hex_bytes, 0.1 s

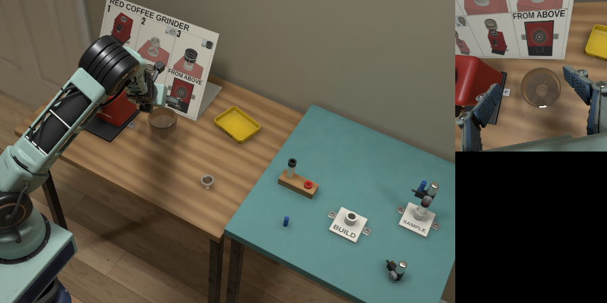R -160 1243 1258, 9 79 60, 99 1 -16, 113. Base. Camera 2177, 3 76 65, 100 -4 0

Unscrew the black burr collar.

8507D57B48457A17952F0800800800
